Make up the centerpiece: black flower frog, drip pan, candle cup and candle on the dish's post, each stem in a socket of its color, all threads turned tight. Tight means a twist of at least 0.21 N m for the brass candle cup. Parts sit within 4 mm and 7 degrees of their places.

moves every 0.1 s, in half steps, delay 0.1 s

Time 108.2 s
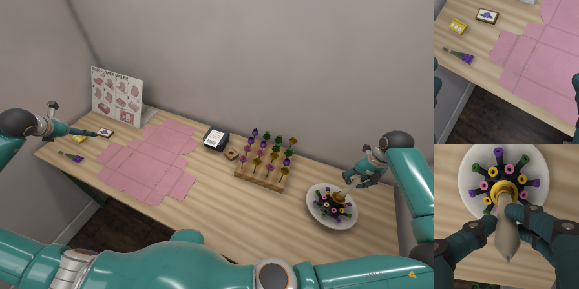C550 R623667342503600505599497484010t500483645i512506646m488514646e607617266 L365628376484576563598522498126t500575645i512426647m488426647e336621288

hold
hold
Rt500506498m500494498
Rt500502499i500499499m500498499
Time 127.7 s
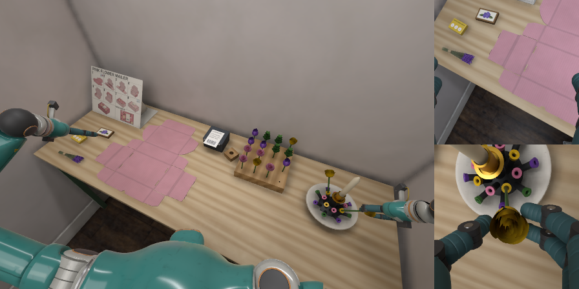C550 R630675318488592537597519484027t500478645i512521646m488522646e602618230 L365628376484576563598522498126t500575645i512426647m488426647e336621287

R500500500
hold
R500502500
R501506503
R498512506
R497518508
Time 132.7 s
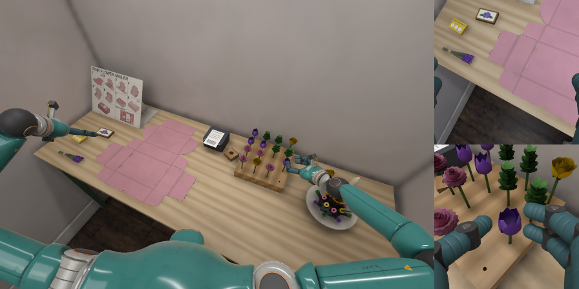C550 R579683377470550581594500535031t500476645i512524646m488524646e608619264 L365628376484576563598522498126t500575645i512426647m488426647e336621288

R496518509e505520511 Le499496502
R496520509e506520509
R494524513
R491542516
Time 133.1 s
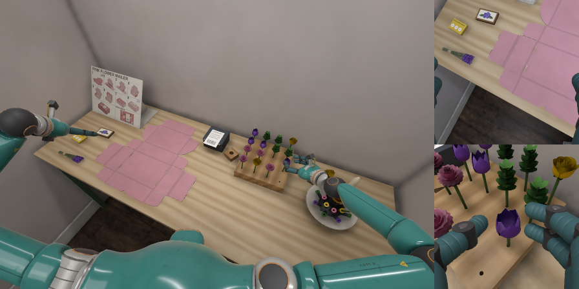C550 R579685378470550582594499535036t500473646i512526647m488525646e608621265 L365628376484576563598522498126t500575645i512426647m488426647e336621288

R495528518
R497522515
R497516508
hold
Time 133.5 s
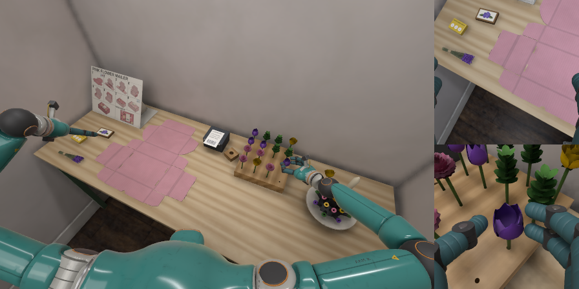C550 R578692382470550581594499535036t500473646i512526647m488525646e609626270 L365629376484576563598522498126t500575645i512426647m488426647e336621288

hold
hold
hold
hold
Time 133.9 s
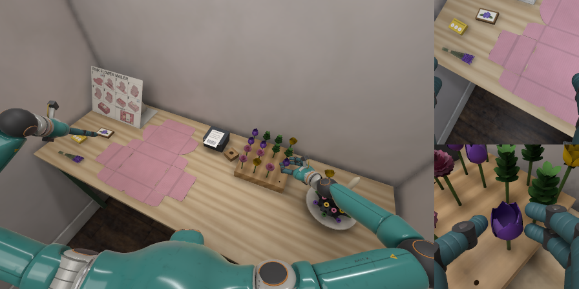C550 R577693382470550581594499535036t500473646i512526647m488525646e609627270 L365628376484576563598522498126t500575645i512426647m488426647e336621288

hold
Rt500505500i500495500m500496500
hold
Rt500505500i500495500m500496500
Rt500505500i500495500m500496500
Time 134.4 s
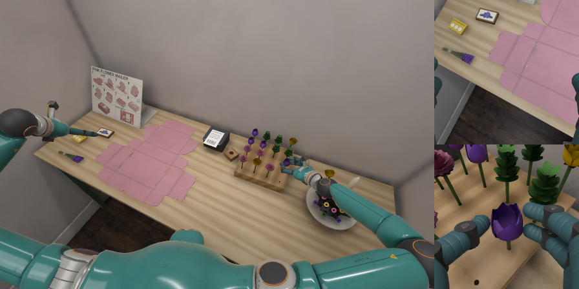C550 R577693382470550581594499535030t500476646i512523647m488523646e609627270 L365628376484576563598522498126t500575645i512426647m488426647e336621288

Rt500501500i500495500m500501500
Rt500503499i500499500m500499500
Rt500504498i500498499m500498499
Rt500505498m500496499
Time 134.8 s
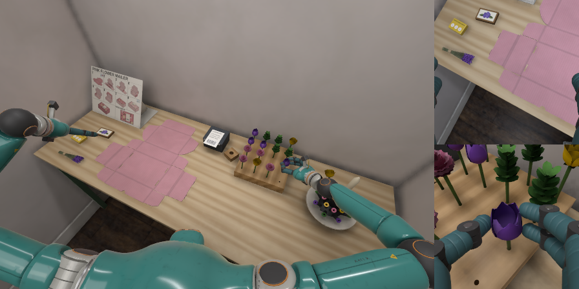C550 R577693382470550581594499535027t500478646i512521647m488522647e609627270 L365628376484576563598522498126t500575645i512426647m488426647e336621288

R500492500t500504499i500497499
R500478500i500496499
R500466500
R500458500
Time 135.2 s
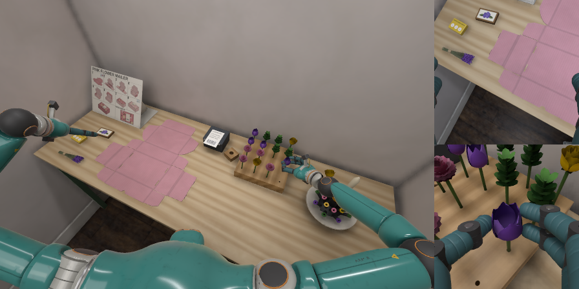C550 R577690382470550581594499535026t500478645i512520647m488522646e609625270 L365628376484576563598522498126t500575645i512426647m488426647e336621288

R502456501
R502456501497500501500
R502456501
R518460505488504499500
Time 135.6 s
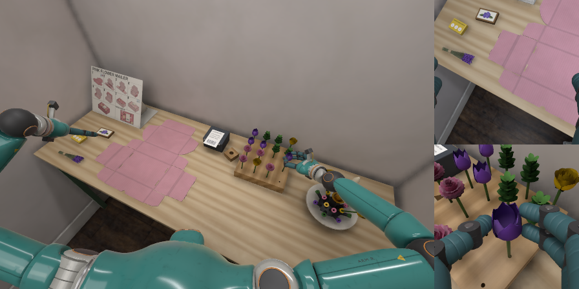C550 R577680382470550581594500535025t500478645i512520647m488521646e608619268 L365628376484576563598522498126t500575645i512426647m488426647e336621288

R539468510478510497500
R562482516466518496500
R579496523457524495500e492492543
R583506523452528492500
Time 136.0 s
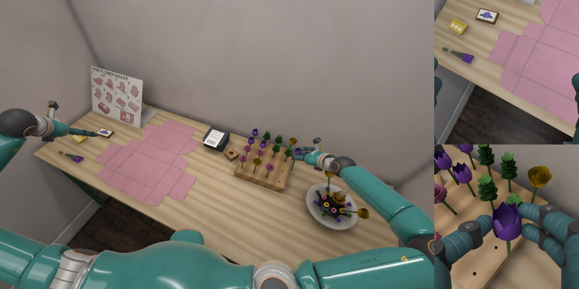C550 R587675385478565573596504526025t500479645i512520647m488521646e607616269 L365628376484576563597522498126t500575645i512426647m488426647e336621288

R582514522452530489500
R576512523456530487500
R577518522454532485500
R578524520455534484500
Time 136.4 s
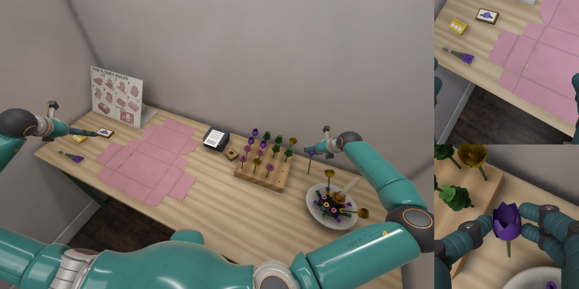C550 R605678389497587549600501504025t500479645i512520647m488521646e603614284 L365628376484576563598522498126t500575645i512426647m488426647e336621288

R578526520459534482500
R573528514465530481500
R564530505472524481500
R543526498483516486500
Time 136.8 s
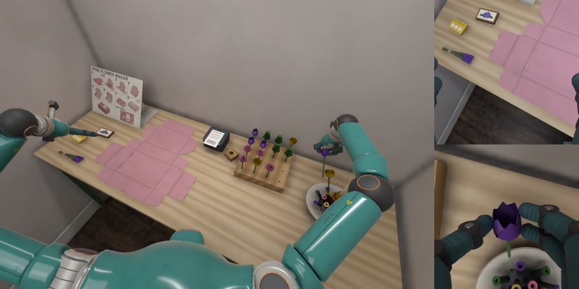C550 R622684392517596521597486482024t500479645i512520647m488521646e592617306 L365629376484576563597522498126t500575645i512426647m488426647e336621288

R521516495493508493500
hold
R501502498498500499500
Re493496503
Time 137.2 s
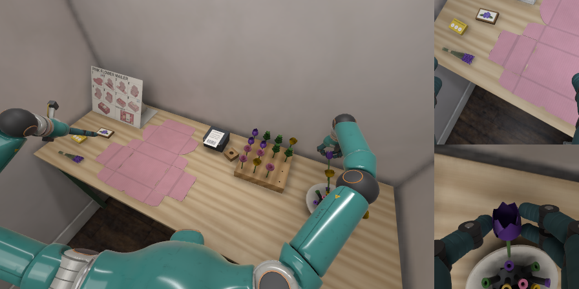C550 R626687391523596514596481478024t500479645i512519647m488521646e588621312 L365628376484576563597522498126t500575645i512426647m488426647e336621288

hold
hold
hold
hold
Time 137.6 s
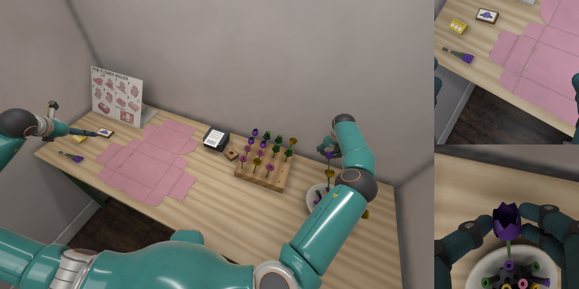C550 R626687391523596514596480478024t500479645i512519647m488521646e588620313 L365629376484576563598522498126t500575645i512426647m488426647e336621288

R497502493
R495504487501500498500
R492506480
R493508475501498498500
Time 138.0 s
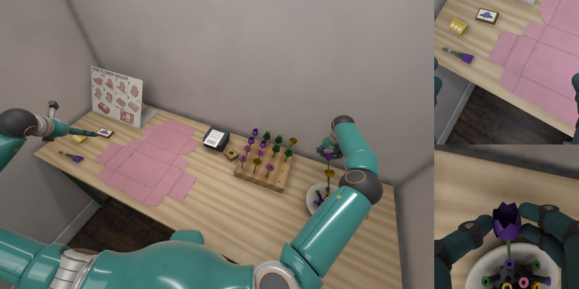C550 R626688389524596514595480478024t500479645i512519647m488521646e589619311 L365628376484576563598522498126t500575645i512426647m488426647e336621288

R493510475
R494514477
R496512481
R499510487
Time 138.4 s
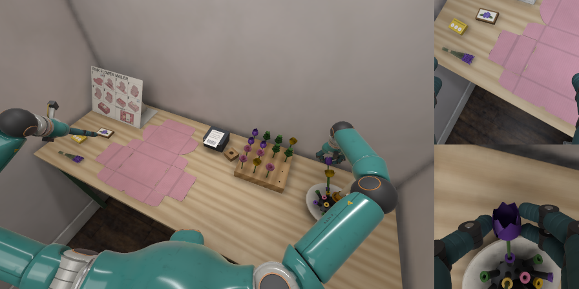C550 R624690384524596515596479479024t500479645i512519647m488521646e593616305 L365628376484576563598522498126t500575645i512426647m488426647e336621288

R499506494
hold
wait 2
R499504494
R500508490
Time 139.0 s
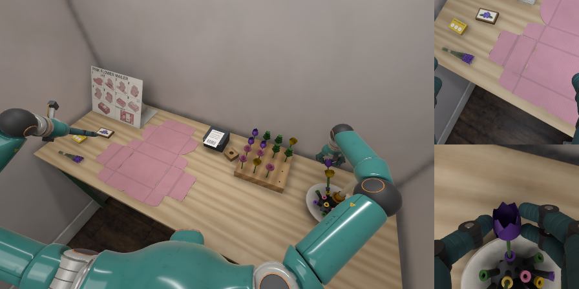C550 R624691383524596515596479479024t500479645i512519647m488521646e594616303 L365628376484576563598522498126t500575645i512426647m488426647e336621288

R499512484
R500514483
R500514483
R499510487
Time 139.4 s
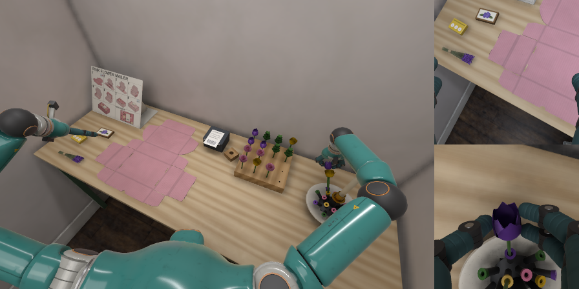C550 R624694380524596515596479479024t500479645i512519647m488521646e596616301 L365628376484576563598522498126t500575645i512426647m488426647e336621288

R500506493
hold
hold
hold
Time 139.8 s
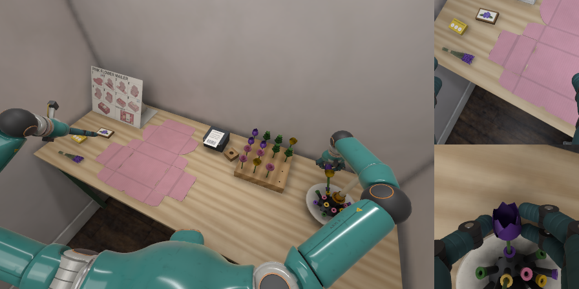C550 R624695378524596515596480479024t500479645i512519647m488521646e597616299 L365628376484576563598522498126t500575645i512426647m488426647e336621288

R500498500t500502499i500498499m500499500
Rt500501500i500499500m500500501
Rt500498500i500502500m500502500
R498496499t500497500i500503500m500503500
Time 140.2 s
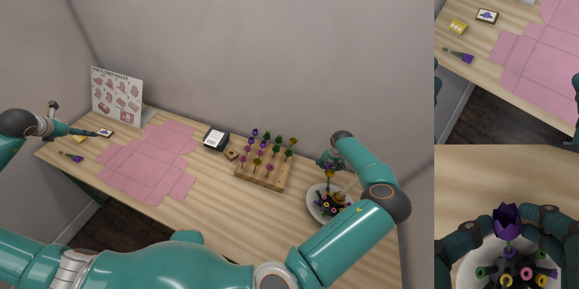C550 R624695378524596515596480479025t500478645i512520647m488521647e596616299 L365628376484576563598522498126t500575645i512426647m488426647e336621288

R497486498t500496500i500504500m500504500
R493472495t500492500i500509500m500508500
R485450494503496502500t500492500i500510500m500508500
R474436492507492505500i500507500
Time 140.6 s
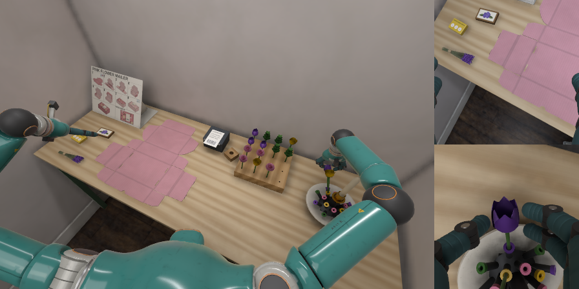C550 R623692377524596515596480479034t500474646i512524647m488525647e597615298 L365628376484576563598522498126t500575645i512426647m488426647e336621288

R461442497519482511500t500497500
R449460506531472519500
R443472512539466522500
R442480514542464520500
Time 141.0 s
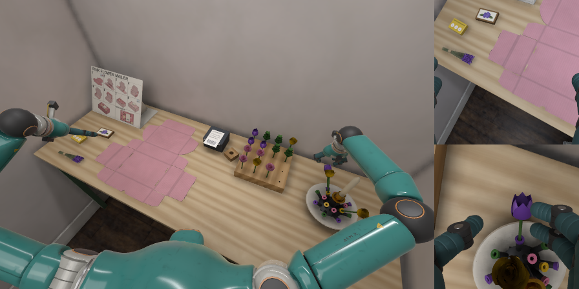C550 R615680378513594530599489489046t500468646i512531647m488531647e601612286 L365628376484576563598522498126t500575645i512426647m488426647e336621288

R442486514545464519500
R443492516546466517500
R441494518549468514500
R440496520550470512500
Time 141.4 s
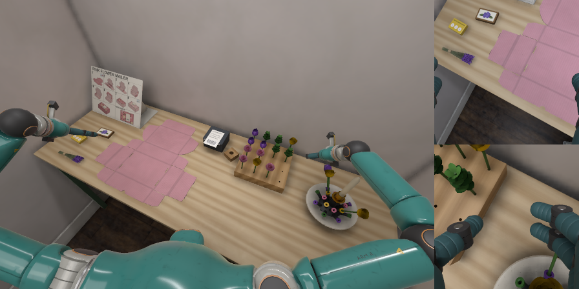C550 R602676381490580559599502514046t500468646i512531647m488531647e606615273 L365628376484576563598522498126t500575645i512426647m488426647e336621288

R446500519545476509500
R453504519537482506500
R467506516527488504500
R482508512516494501500
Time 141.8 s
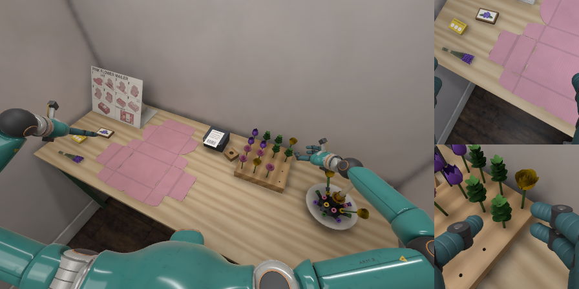C550 R590676386473557578595501532046t500468646i512531647m488531647e607618269 L365628376484576563598522498126t500575645i512426647m488426647e336621288

R491506506509496501500
R496504502
hold
hold
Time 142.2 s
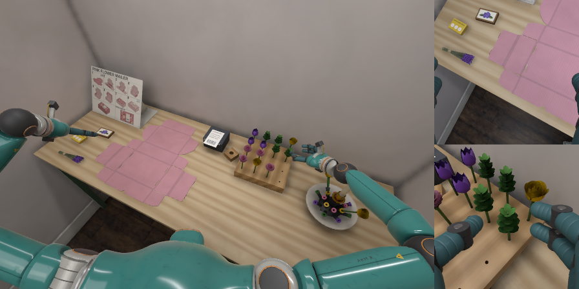C550 R587677387470550581594500535046t500468646i512531647m488531647e608620270 L365628376484576563598522498126t500575645i512426647m488426647e336621288

R497506505t500503500i500497500m500497500
R495516511t500507499i500495499m500495499
R493524517t500503500i500497500m500497500
R492530522t500508498i500494499m500494499e502522526
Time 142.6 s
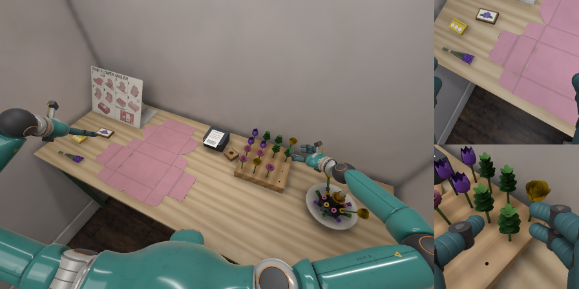C550 R587679388470550581594500535042t500471645i512529647m488529647e608620272 L365628376484576563598522498126t500575645i512426647m488426647e336621288

R491534523t500499500i500500501m500500501e503532527
R491538523i500501500m500501500e503530527
R492534522t500496501e497528525
R491532520m500501500e500530522 Le499498497
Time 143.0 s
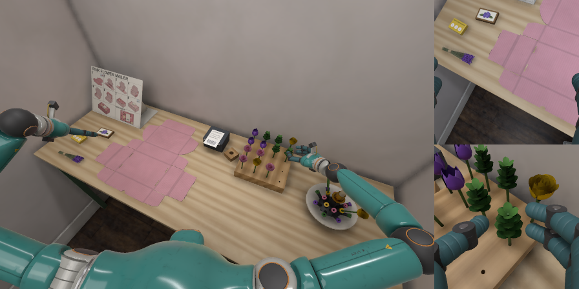C550 R585686393470550581594500535037t500473645i512527647m488527647e608626277 L365628376484576563597522498126t500575645i512426647m488426647e336621288

R494528515e499526519
R496516512e499518512
R498518506
R499506502
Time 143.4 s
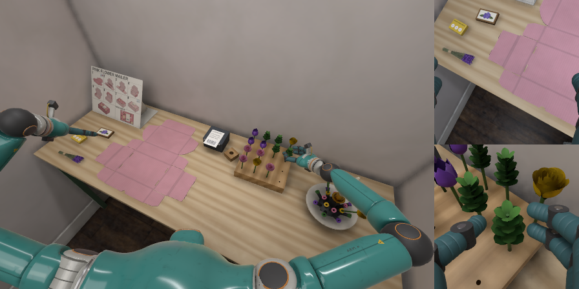C550 R584692397470550581594500535040t500471645i512528646m488528647e608631281 L365628376484576563598522498126t500575645i512426647m488426647e336621287

hold
hold
Rt500504500i500496500m500496500
Rt500505500m500495500
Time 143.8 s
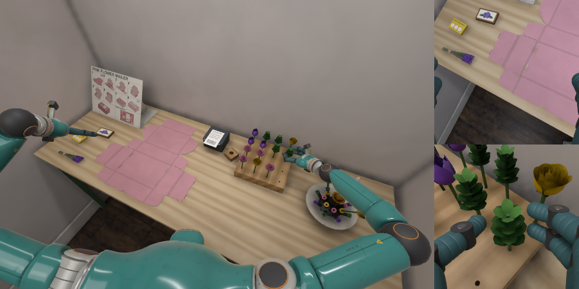C550 R584692397470550581594500535040t500471645i512528646m488528647e608632281 L365628376484576563598522498126t500575645i512426647m488426647e336621288

Ri500496500m500495500
Rt500505500i500496500m500495500
Rt500499500i500496500m500500499
Rt500499500i500496500
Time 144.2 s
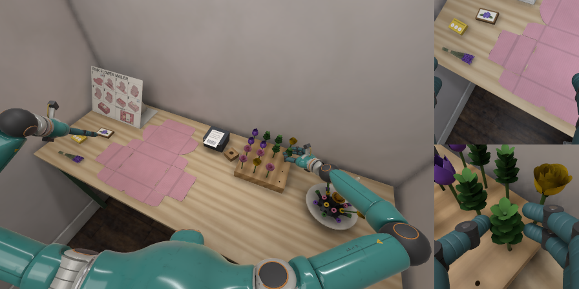C550 R583692397470550581594500535031t500476646i512523646m488524647e608632281 L365628376484576563598522498126t500575645i512426647m488426647e336621288

Ri500496501
Ri500496500m500501500
Ri500495500
Rt500502499i500498499
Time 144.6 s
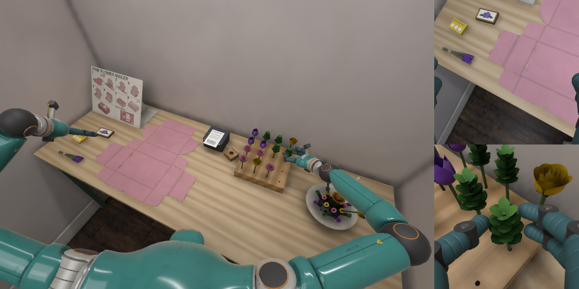C550 R583692397470550581594500535031t500474646i512518647m488525646e608632281 L365628376484576563598522498126t500575645i512426647m488426647e336621288

R500498500t500504499i500498499m500498500
R500486500i500498499
R500468500i500497499
R500438500e499472487
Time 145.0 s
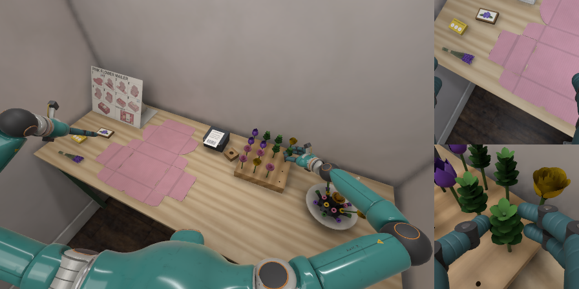C550 R583690397470550581594500535029t500476645i512519647m488524646e608631281 L365628376484576563597522498126t500575645i512426647m488426647e336621288

R501416498497500498500
R504434488485496490500
R505468475470490480500
R511502466457486470500
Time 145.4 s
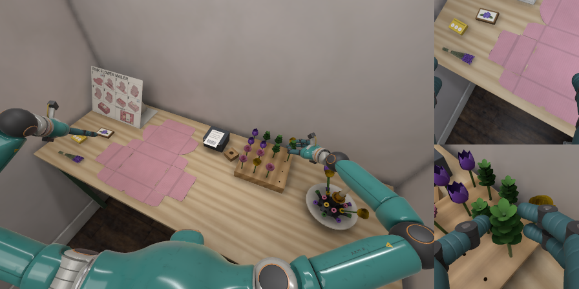C550 R583677395470557577593498538028t500476645i512518647m488524646e607623279 L365628376484576563598522498126t500575645i512426647m488426647e336621288

R514516461448482466500
R513524460443478466500
R512526462442476467500
R511528464446476473500
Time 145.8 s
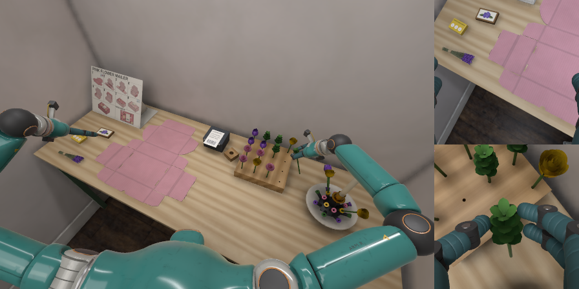C550 R586681386479587545585493553028t500476645i512518647m488524646e604619284 L365628376484576563597522498126t500575645i512426647m488426647e336621288

R510528468453476480500
R508524474466482486500
R507516483478490492500
R504508491491496496500
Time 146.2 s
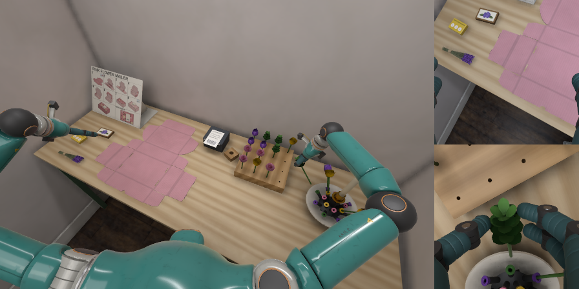C550 R589686379488598515576499565028t500476645i512518646m488524646e600619295 L365629376484576563597522498126t500575645i512426647m488426647e336621288

hold
hold
hold
R503504495e501494496
R507506490
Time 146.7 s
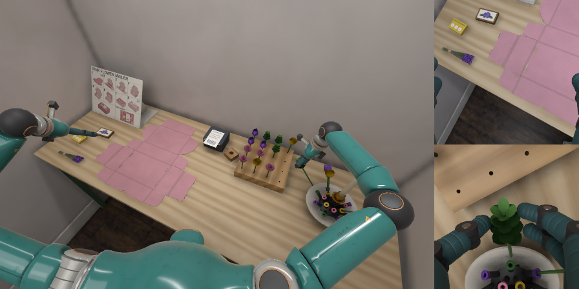C550 R589687379489599513575500566028t500476645i512518646m488524646e599619297 L365628376484576563598522498126t500575645i512426647m488426647e336621288

R513506485
R516508480
R516510480
R514512483
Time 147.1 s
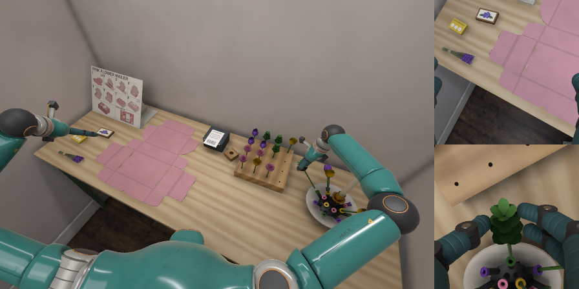C550 R592688375489599513575500566028t500476645i512518646m488524646e600619294 L365628376484576563598522498126t500575645i512426647m488426647e336621288

R512512486
R508510488
R505506493
hold
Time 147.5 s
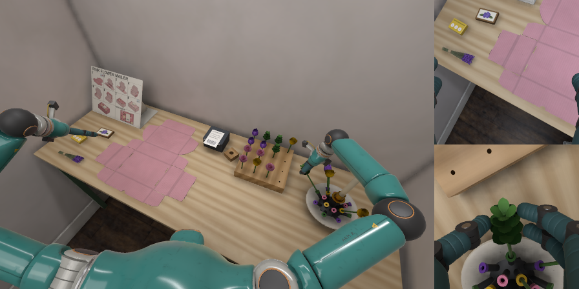C550 R594691372489599513575500566028t500476645i512518646m488524646e602619291 L365628376484576563598522498126t500575645i512426647m488426647e336621288

hold
hold
R506506495
R511514488
R513518485
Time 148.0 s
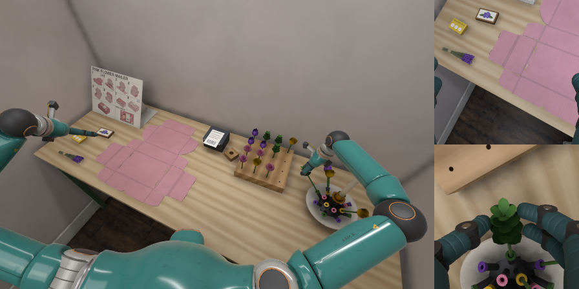C550 R595692371489599513575500566028t500476645i512518646m488524646e602620290 L365628376484576563598522498126t500575645i512426647m488426647e336621288

R512516486
R508510491
hold
hold
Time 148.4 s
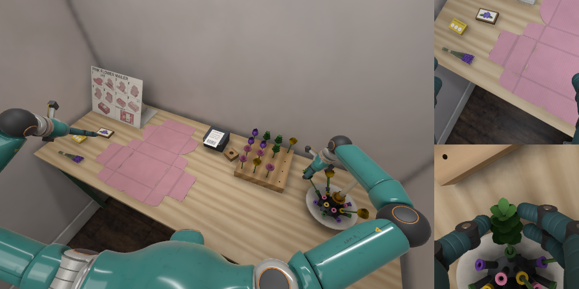C550 R597695369489599513575500566028t500476645i512518646m488524646e603620288 L365628376484576563598522498126t500575645i512426647m488426647e336621288

hold
Rt500501500i500499500
R500498500t500499500i500499500
Rt500498500i500502500m500502500
R500496500t500497500i500503500m500503500
R501486498t500496500i500505500m500505500
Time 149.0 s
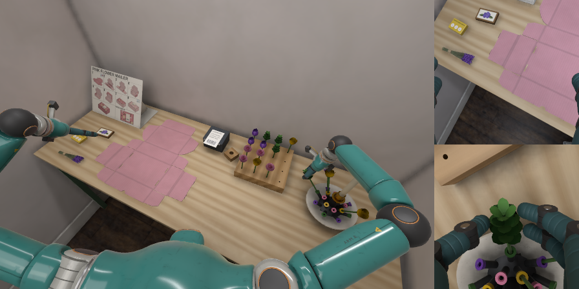C550 R597694369489599513575500566030t500475645i512519647m488524646e603620288 L365628376484576563598522498126t500575645i512426647m488426647e336621288

R503470495t500492500i500513500m500509500
R503448492i500512500m500506500
R496432492
R464432502497496498500
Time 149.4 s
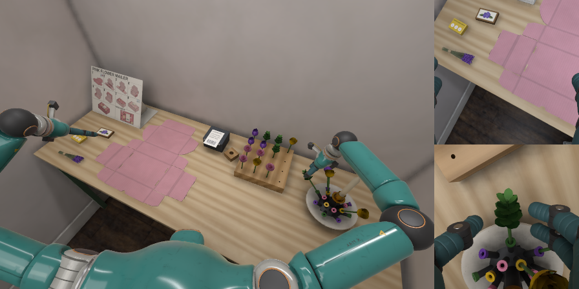C550 R598686368489599513575500566047t500467645i512530647m488532646e603619286 L365628376484576563598522498126t500575645i512426647m488426647e336621288

R430444513493492493500m500501500e481476524
R403454521491490492500e474474545
R392462523490488490500e469478556
R386472524490488490500e460480565
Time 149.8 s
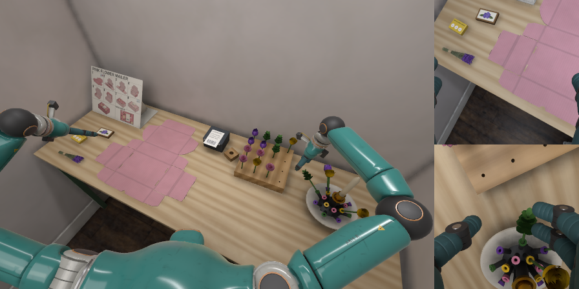C550 R582674370493599508571500570049t500466645i512533647m488533646e600614290 L365628376484576563598522498126t500575645i512426647m488426647e336620287

R386478524491488492500e453478568
R400488521493490493500
R421502516495492494500
R454506510497496498500
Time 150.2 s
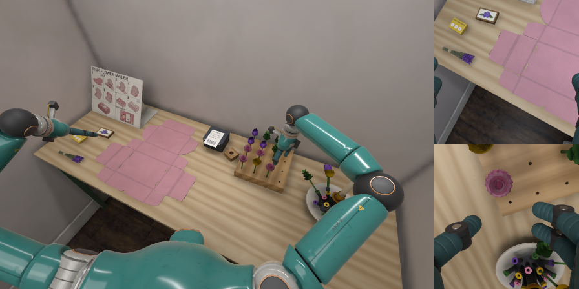C550 R559671375499600501565500576050t500466645i512533647m488533646e591610304 L365629376484576563597522498126t500575645i512426647m488426647e336621287

R482508505
R497506501
hold
hold
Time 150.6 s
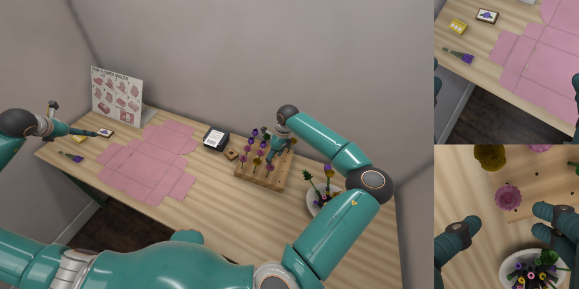C550 R555672376499600500564500577050t500466645i512533647m488533646e588610308 L365628376484576563597522498126t500575645i512426647m488426647e336621287

hold
R499510502t500502500i500498500m500499500
R499520502t500511498i500491498m500492499
R498530503498498499500t500503500i500497500m500498500
R497536505t500512497i500490498m500490498
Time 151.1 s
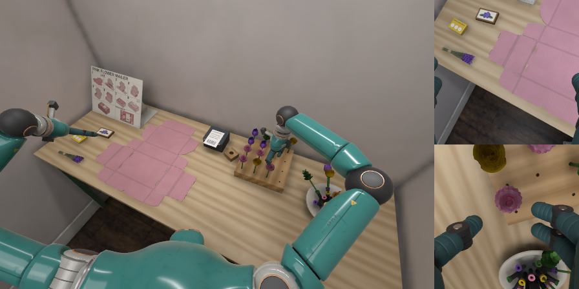C550 R555674376499600500564500577044t500469645i512530646m488531646e588611308 L365628376484576563598522498126t500575645i512426647m488426647e336621288

R496542502t500497501i500502501m500501501
R497542501
R500542500
R502540501501500498500
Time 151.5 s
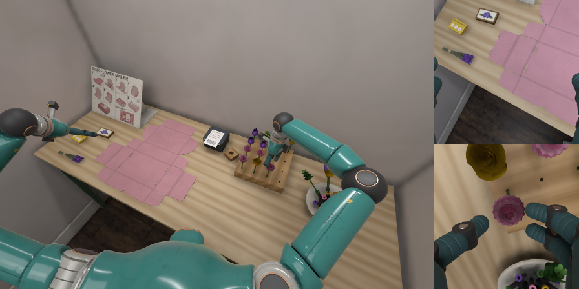C550 R554683376500600499563501577038t500472645i512527646m488528646e588614310 L365628376484576563598522498126t500575645i512426647m488426647e336621288

R500532500
R500524500
hold
hold
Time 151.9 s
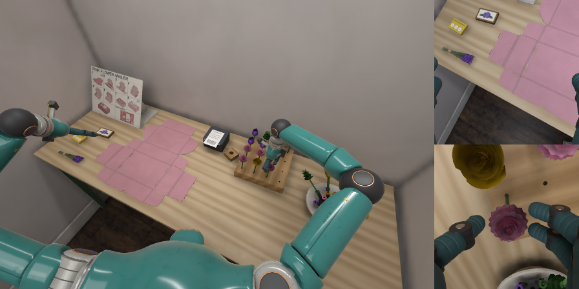C550 R555689376500600500563500577042t500470645i512529647m488529647e588617311 L365628376484576563598522498126t500575645i512426647m488426647e336621288

R500500500
hold
Rt500504500i500496500m500495500
Rt500505500i500495500
Rt500505500i500495500m500495500
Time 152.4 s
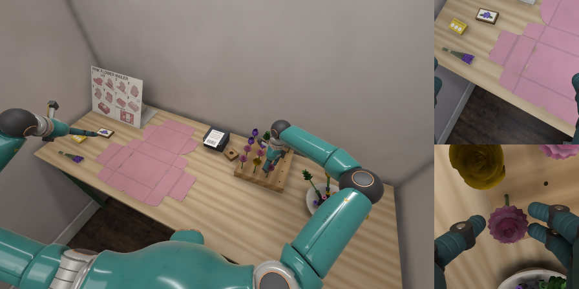C550 R555690376500600500563500577039t500472645i512528647m488527647e588617311 L365628376484576563598522498126t500575645i512426647m488426647e336621288

Rt500501500i500495500m500499500
Rt500499500i500495500
Ri500495500
Rt500501500i500499500m500498500
